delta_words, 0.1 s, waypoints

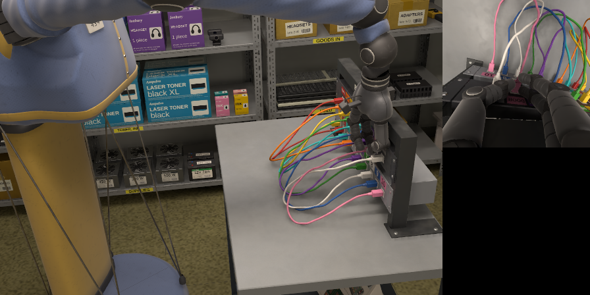R 312 635 1096, 4 98 19, -30 -17 94, 5, tips 0 -13 175, 15 13 176, -15 15 179. Base. Camera 802, -3 49 87, 100 7 0

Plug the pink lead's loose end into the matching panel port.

R left 3 down 2 tipaway 0 close 5t500512494i500492498m500485494 B500500501
